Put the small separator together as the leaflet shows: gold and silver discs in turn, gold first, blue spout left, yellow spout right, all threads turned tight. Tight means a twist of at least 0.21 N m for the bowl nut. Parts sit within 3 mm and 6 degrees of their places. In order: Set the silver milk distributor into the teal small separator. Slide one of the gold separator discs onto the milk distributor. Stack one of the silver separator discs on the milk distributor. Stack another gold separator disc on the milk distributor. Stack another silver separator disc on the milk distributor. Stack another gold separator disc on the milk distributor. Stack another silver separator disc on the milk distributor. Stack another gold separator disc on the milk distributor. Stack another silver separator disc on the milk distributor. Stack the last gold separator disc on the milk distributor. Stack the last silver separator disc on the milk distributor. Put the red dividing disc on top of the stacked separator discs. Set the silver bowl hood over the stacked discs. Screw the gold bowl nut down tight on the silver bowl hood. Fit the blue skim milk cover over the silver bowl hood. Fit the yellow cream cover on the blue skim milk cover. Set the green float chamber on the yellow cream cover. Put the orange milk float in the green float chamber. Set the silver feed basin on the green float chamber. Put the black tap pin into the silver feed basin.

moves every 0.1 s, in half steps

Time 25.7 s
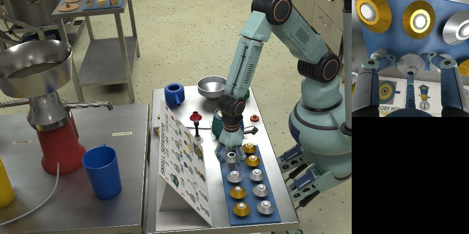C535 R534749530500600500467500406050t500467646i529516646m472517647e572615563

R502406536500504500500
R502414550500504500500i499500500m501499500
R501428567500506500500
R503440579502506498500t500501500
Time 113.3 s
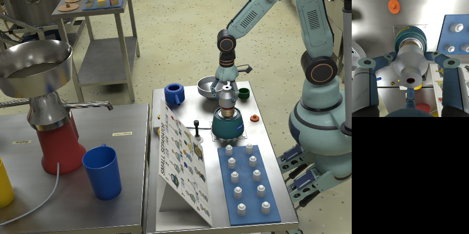C535 R536719593500600500453500412064t500460646i535520646m465520646e599598588

hold
R502506500
R502516500
R502538500
R502554500
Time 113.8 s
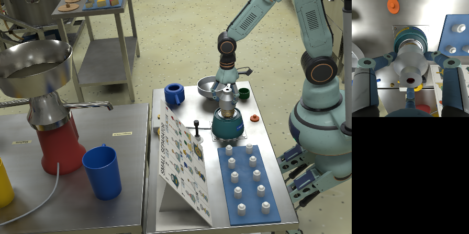C535 R536724593500600500453500412064t500460646i535520646m465520646e596598588

R500552500
R500540500
R502522500
hold
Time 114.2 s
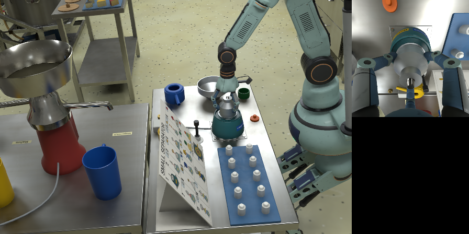C535 R536732593500600500453500412064t500460646i535520646m465521646e589601588

R500500500
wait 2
R500500500t500511497i486491496m514491496
Rt500501500i499500500m500500501
Rt500498500i502501500m498501500
Rt500496500i503502500m497502500
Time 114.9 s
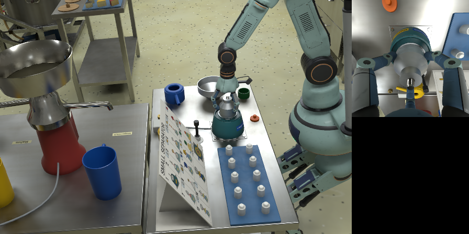C535 R536733593500600500453500412068t500459646i536521647m463521647e589601588

Rt500491500i508504500m493504499
Rt500491500m493504500
Rt500494500i505503500m495503500
Rt500498500i502501500m498501500
